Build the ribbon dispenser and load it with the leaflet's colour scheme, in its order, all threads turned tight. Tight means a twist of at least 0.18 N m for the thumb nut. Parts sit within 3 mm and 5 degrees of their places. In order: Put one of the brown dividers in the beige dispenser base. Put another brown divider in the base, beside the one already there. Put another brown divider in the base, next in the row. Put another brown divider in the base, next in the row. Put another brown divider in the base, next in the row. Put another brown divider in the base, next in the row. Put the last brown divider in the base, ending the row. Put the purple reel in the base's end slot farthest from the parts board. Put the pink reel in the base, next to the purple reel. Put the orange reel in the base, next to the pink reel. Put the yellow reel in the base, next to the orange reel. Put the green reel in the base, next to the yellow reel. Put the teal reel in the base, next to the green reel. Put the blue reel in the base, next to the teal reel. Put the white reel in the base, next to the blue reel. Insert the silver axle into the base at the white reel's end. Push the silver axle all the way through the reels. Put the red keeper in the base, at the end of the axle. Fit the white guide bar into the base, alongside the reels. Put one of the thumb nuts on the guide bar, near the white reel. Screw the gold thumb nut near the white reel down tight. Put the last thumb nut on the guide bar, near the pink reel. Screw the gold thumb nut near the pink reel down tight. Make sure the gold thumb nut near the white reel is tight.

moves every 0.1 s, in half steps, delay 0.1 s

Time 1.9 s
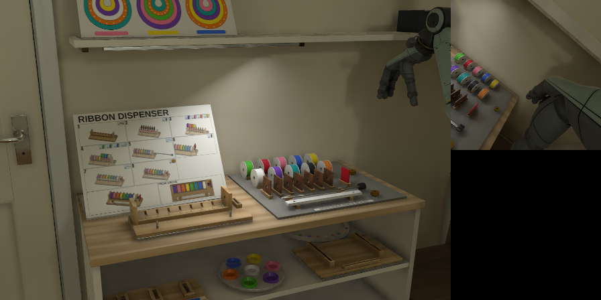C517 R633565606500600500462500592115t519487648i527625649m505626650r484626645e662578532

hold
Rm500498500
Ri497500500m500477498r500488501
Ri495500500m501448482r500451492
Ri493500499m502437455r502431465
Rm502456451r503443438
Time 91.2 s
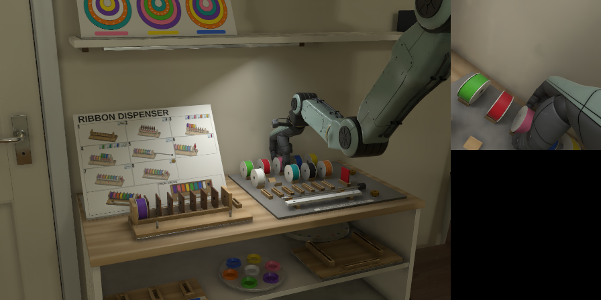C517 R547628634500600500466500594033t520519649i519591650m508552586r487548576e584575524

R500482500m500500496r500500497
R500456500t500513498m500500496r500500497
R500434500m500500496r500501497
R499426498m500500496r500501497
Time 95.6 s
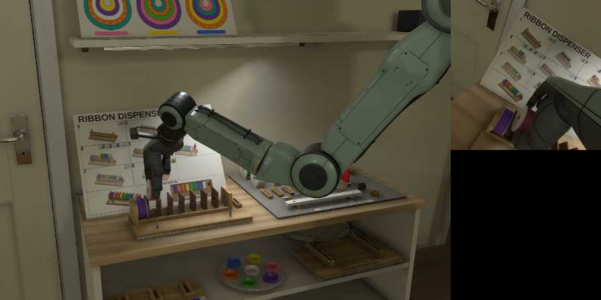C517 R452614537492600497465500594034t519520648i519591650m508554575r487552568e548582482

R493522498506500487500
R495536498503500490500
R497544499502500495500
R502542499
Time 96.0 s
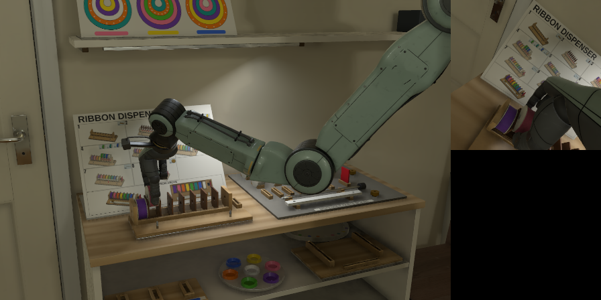C517 R451620537500600500465500594034t519520648i519591650m508554575r487552568e545580481

R502532499t500510499i501490499
R500518500t500503500i500496500
Rt500499500i500501500
hold
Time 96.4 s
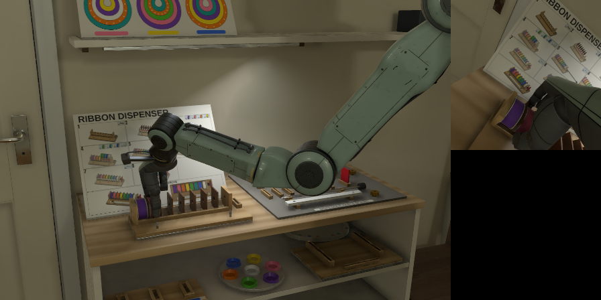C517 R451626537500600500465500594036t519519649i519592650m508554575r487552568e546581481

Rt500499500
Ri500501500
Rt500498500i500502500
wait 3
R500482500t500499500i500501500
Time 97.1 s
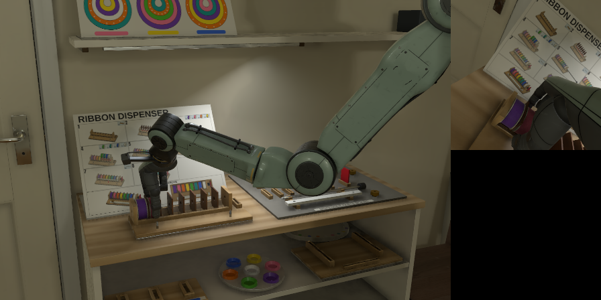C517 R451626537500600500465500594039t519516649i519595650m508554575r487552568e546581481

R500464500t500498500i500503500m500499506r500498504
R500448500m500498509r500499506
R505444502m500498509r500499506
R523454515m500500507r500499506
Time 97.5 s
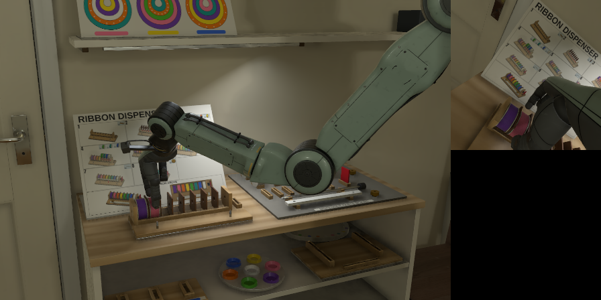C517 R451617537500600501465499594041t519515649i519598650m508552583r487551572e545580481

R545470528m500501505r500498505
R569484540r500498504
R584494551r500499503
R590500555m500500501
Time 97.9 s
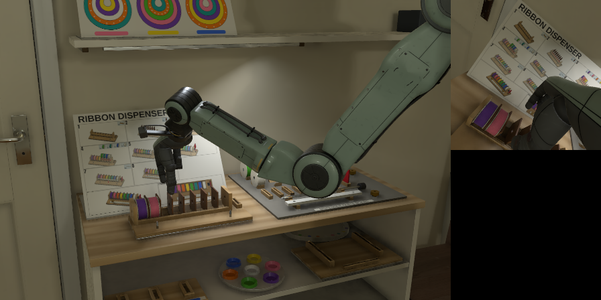C517 R466611546500600501465499594042t519514649i519598650m508553589r487548579e553584483

R589502553
R589504552
R591504553
R591504553
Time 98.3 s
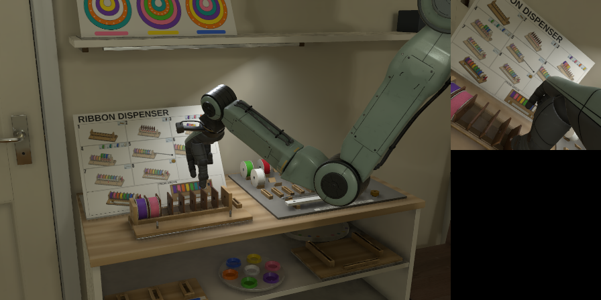C517 R483612556500600500465500594042t519514649i519598650m508553589r487548580e563588485

R589504553500502500500
R589504553
R589504553
R589504553
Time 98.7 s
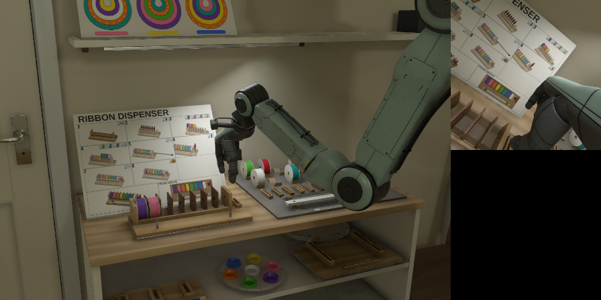C517 R506613569499600500465500594042t519514649i519598650m508553589r487548580e576592487

R590504555
R588504556
R586504557499502498500
R584502557
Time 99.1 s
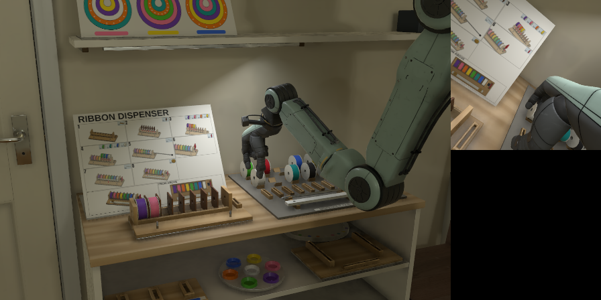C517 R526614582500600500466500594042t519514649i519598650m508553589r487548580e583593489

R583502560
R584504562
R584504562
R584502562
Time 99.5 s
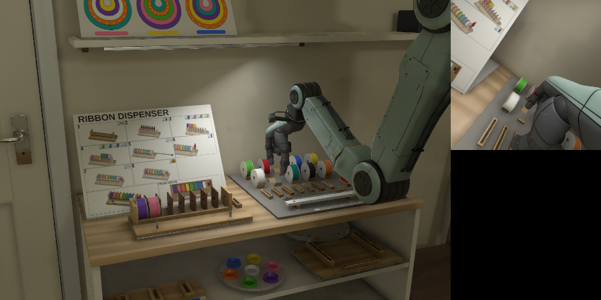C517 R542614593500600499466501594042t519514649i519598650m508553589r487548580e586592494

R584502562
R582502563
R582502563
R584504562
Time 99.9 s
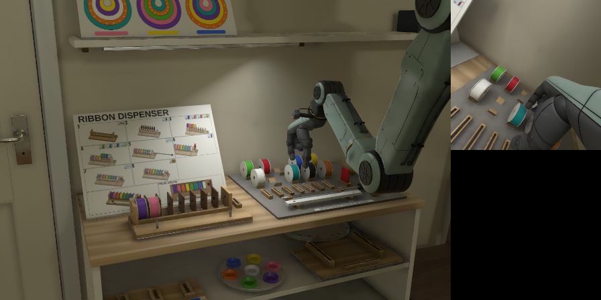C517 R563615609500600499466501594042t519514649i519598650m508553589r487548580e593589504

R583502560
R575500557
R564502548
R545502534
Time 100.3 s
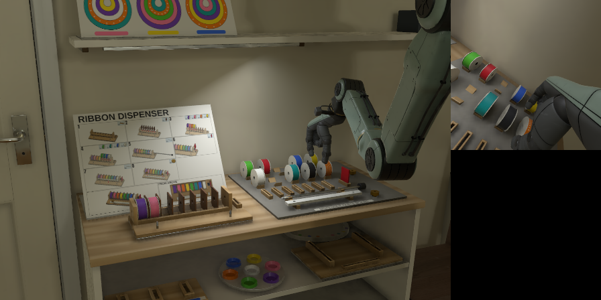C517 R580616622500600499466501594042t519514649i519598650m508553589r487548580e599584513

R529500521
R514500509
hold
hold
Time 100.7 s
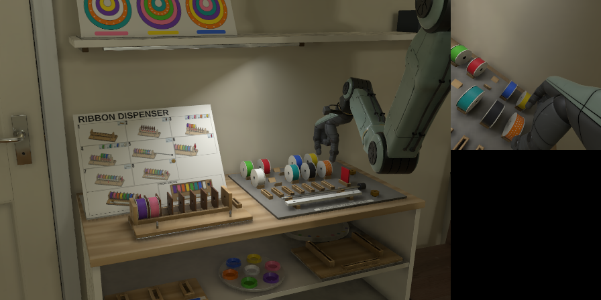C517 R584616624500600500466500594042t519514649i519598650m508553589r487548580e600583515

hold
R498512501t501501500i501499500
R498528501t501505500i501495500m500500499r500500499
R500542500t500501500i500499500m499500500r500501500
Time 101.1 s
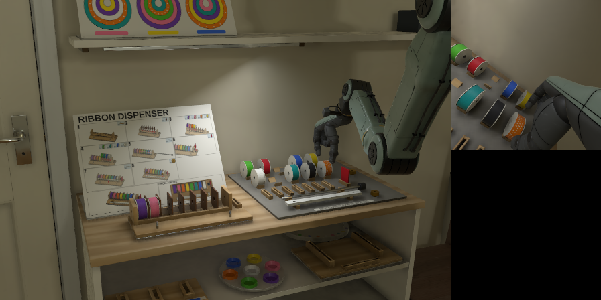C517 R584619625500600500466500594040t520516649i520596650m508553589r487548580e600583515

R500548500t500501500i500499500r500501500
R500540500t500503500i500497500m500500501r500500501
R500526500t500504500i500495500
R500512500t500504500i500495500
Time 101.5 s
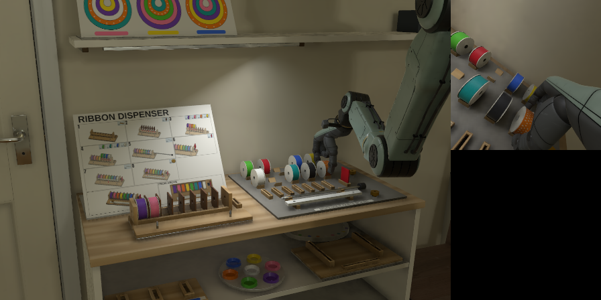C517 R584627625500600499466501594036t519518649i520594650m508553590r487549580e600584513

Rt500501500i500499500
Rt501506499i501494499m500500498r500500498
Rt501511499i501489499m500499496r500500496
R500500500t501513499i501488499
R500494500t500514499i501487499m500500496r500500496
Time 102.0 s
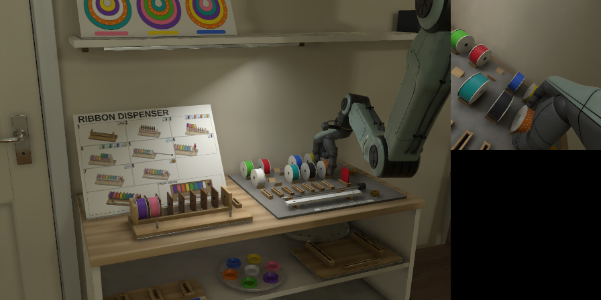C517 R584628625500600500466500594034t520519648i520592650m508552587r487549577e600584513

R500482500t501514498m500500496r500500497
R500456500i502486498m500500496r500500497
R500434500t501513498m500500496r500500497
R497428499
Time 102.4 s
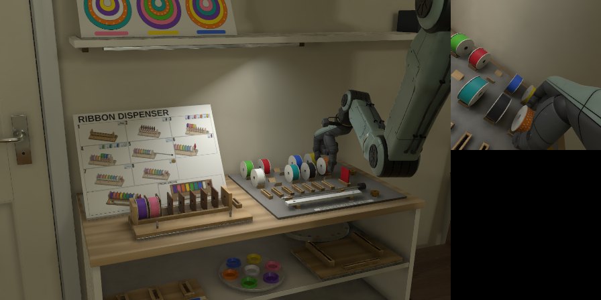C517 R584623625500600500466500594033t520520649i519592650m508552582r487549574e600584514

R492432495m500500496r500501497
R471446479499498503500
R446462461498498505500m500501497r500501497
R430480446498500505500
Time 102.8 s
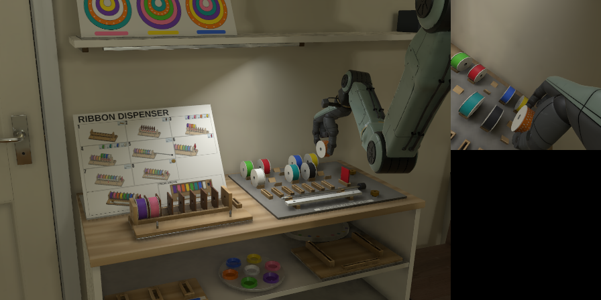C517 R581609623499600500466499594033t520520649i520592650m508552578r487549570e599583515

R421492438498500505500m500502499r500501498
R416498438496498506500
R416500438496498506500
R416500438496500506500
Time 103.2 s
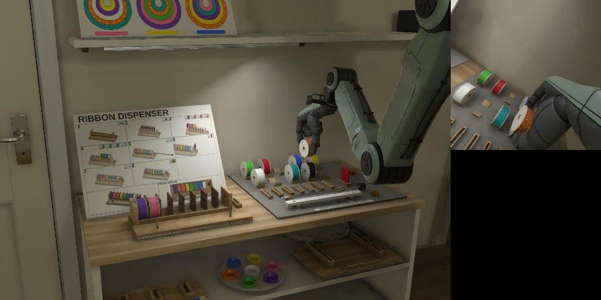C517 R562606608495600499465499594034t520520649i520592650m508554576r487551568e592588505

R417500435496500506500
R415500436497498508500
R415500436
R416500438498500505500
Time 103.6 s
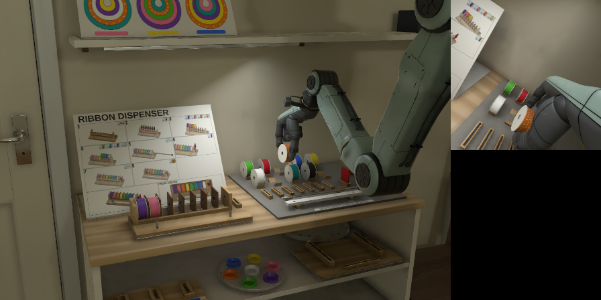C517 R543606594490599497465500594034t520520649i520592650m508554576r487551568e587591497

R417500440497500508500
R416500438
R414500439497498503500
R413500441
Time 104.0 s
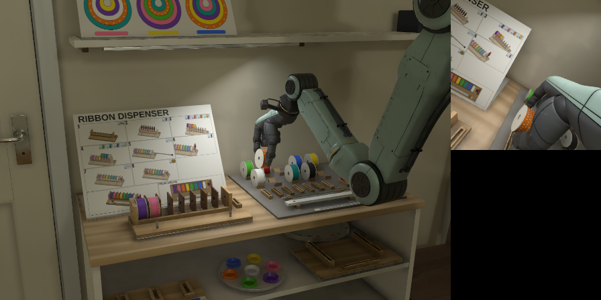C517 R524606580487599496465500594034t520520649i520592650m508554576r487551568e582593491

R411500442499500503500
R410500445
R410498445
R410498445
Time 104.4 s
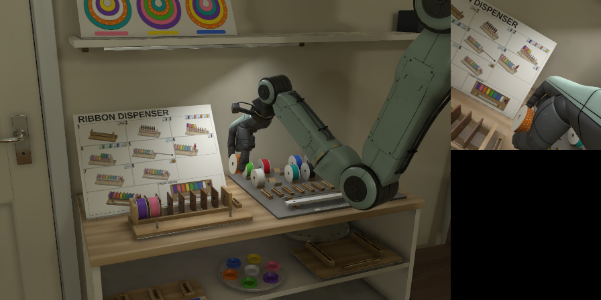C517 R506606569486599495465500594034t520520649i520592650m508554576r487551568e577592488

R412500444
R412500444
R410500445
R410500445
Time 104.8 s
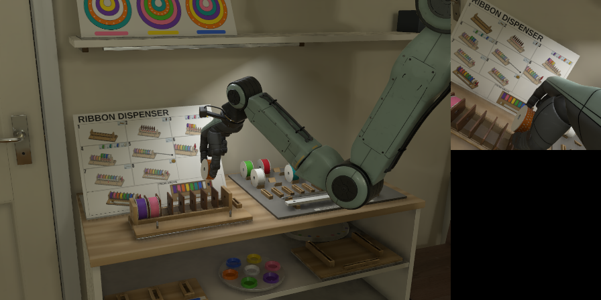C517 R483606555486599495465500594034t520520649i520592650m508554576r487551568e566590485

R413500446
R420506449
R431512456
R455516472
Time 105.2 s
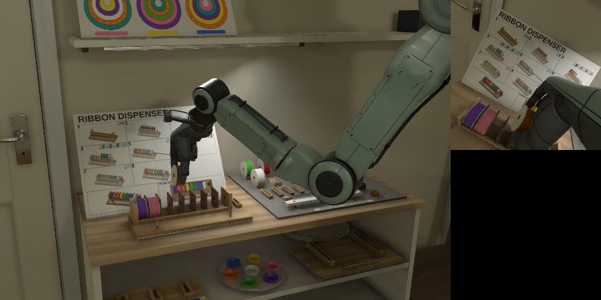C517 R465607543486599495465500594034t520520649i520592650m508554576r487551568e556586483

R478518487
R492512495
hold
hold
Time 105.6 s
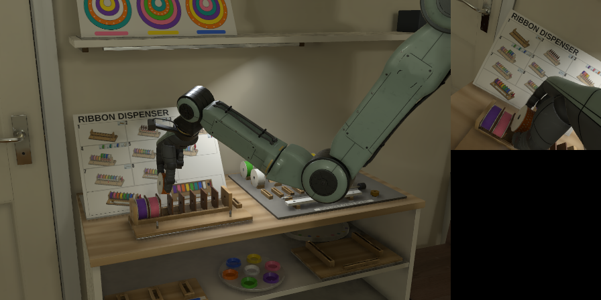C517 R460610540486599495465500594034t520520649i520592650m508554576r487551568e555586482

hold
R503506501
R503512503
R503512501501500497500
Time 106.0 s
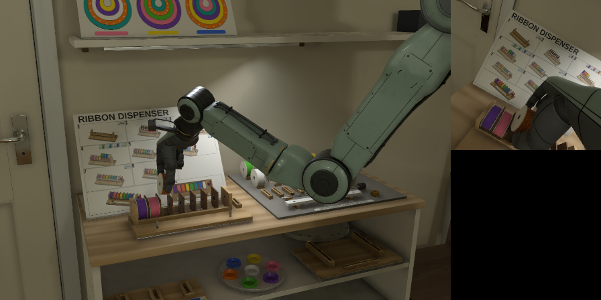C517 R460611540486599495465500594034t520520649i520592650m508554576r487551568e556586482

R499508498502500495500
R495506498502500495500
R496504500502500495500
R497504499503500492500
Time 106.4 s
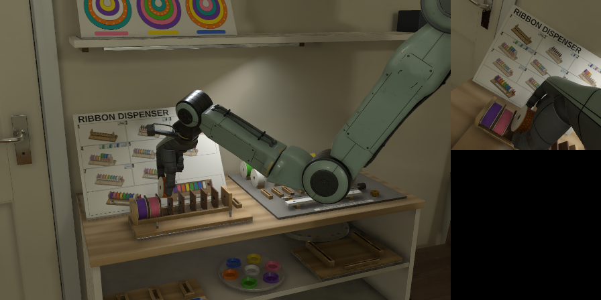C517 R460613540489599496465500594034t520520649i520592650m508554576r487551568e555586482

R497508497503500490500
R495514498505500490500
R493522498506500487500
R495536498
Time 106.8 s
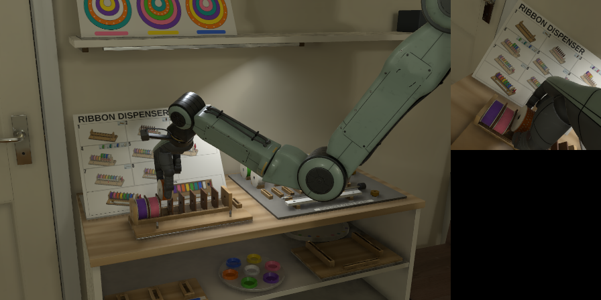C517 R459615540497600499465500594034t520520649i520592650m508554576r487551568e551584482

R497546499501500497500
R502542499
R502530499t501510499i501490499r500501500
R500516500500500500500t500503500i500497500
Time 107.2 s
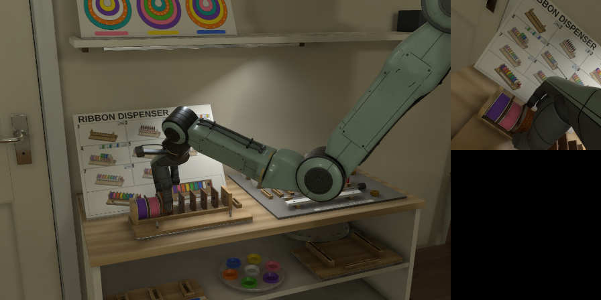C517 R459624540500600500465500594034t520520649i520592650m508554576r487551568e552584481

Rt500499500i500501500r500499500
R500500500r500499500
Rt500499500
Rt500499500i500501500
Rt500497500i500502500
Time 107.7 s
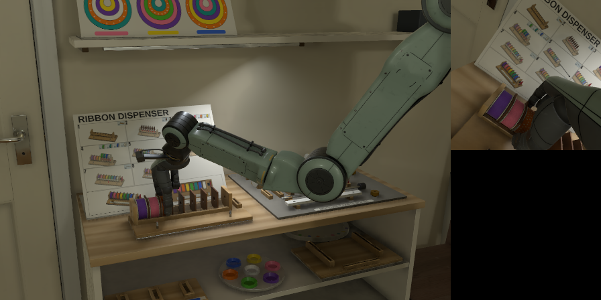C517 R459626540500600500465500594037t520518649i520594650m508554576r487550568e552584481

Ri500503500
Rt500499500i500501500
Rm500499506r500499505
Rm500498509r500498507
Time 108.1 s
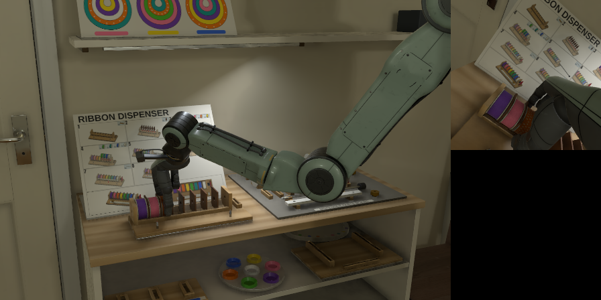C517 R459626540500600500465500594040t520516649i520596650m508554576r487550568e552584481

Rm500498509r500498508
Rm500500507r500499507
R500498500t500498500i500502500m500500504
R500482500m500500503
